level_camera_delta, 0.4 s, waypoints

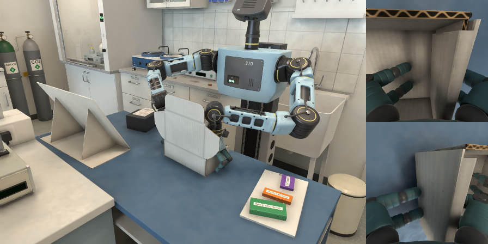R -17 511 961, 33 89 -31, 66 -45 -60, 13, tips 19 -16 107, 19 14 106, -19 14 106, -19 -13 103. L 117 522 832, 2 100 -3, 73 -4 -68, 49, tips 19 33 116, 19 -32 116, -19 -32 116, -19 33 116. Base. Camera 1407, 0 38 93, 100 -1 0

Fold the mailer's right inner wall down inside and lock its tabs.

R500501500500500500487t500501497i500494494m500494494r500504498 L500501500500500500503t500501500i500496501m500498501r500501500 B500500500
